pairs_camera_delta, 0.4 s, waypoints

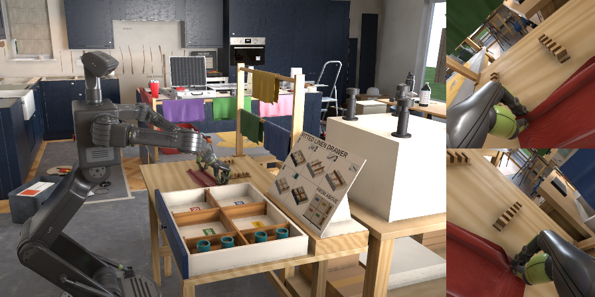R -5 169 1917, 3 96 30, 92 -14 37, 0, tips 14 37 125, 24 47 125, 6 51 126, -9 40 59, -21 39 54. L -103 113 2111, 2 96 29, -92 13 -37, 0, tips 14 -34 125, 23 -47 125, 6 -49 125, -9 -40 60, -21 -40 54. Base. Camera 717, 0 -96 -28

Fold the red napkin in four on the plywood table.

R: position x=-1 y=-6 z=-4 rotation rx=-0.2 ry=+0.1 rz=+0.1 thumb thumb_x=+6 thumb_y=+37 thumb_z=-19 index index_x=-6 index_y=-14 index_z=-7 middle middle_x=-1 middle_y=-17 middle_z=-11 ring ring_x=-1 ring_y=+1 ring_z=-2 little little_x=+0 little_y=+1 little_z=-1 | L: position x=-1 y=-6 z=-1 rotation rx=+0.1 ry=-0.1 rz=+0.2 thumb thumb_x=+6 thumb_y=-37 thumb_z=-17 index index_x=-6 index_y=+16 index_z=-8 middle middle_x=-2 middle_y=+15 middle_z=-10 ring ring_x=-1 ring_y=-1 ring_z=-3 little little_x=+0 little_y=-1 little_z=-3 | base forward=+0 left=+0 turn_left=+0.0
